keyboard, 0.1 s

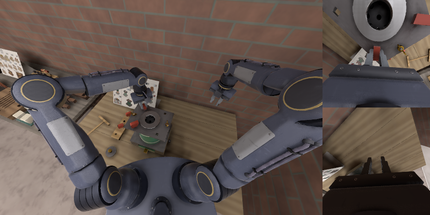R 315 487 402, 1 100 0, 66 -1 -75, 26. L -108 535 409, 0 100 1, -90 0 -44, 16. Base. Camera 1593, 0 80 60, 100 0 0

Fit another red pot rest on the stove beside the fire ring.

L> z11
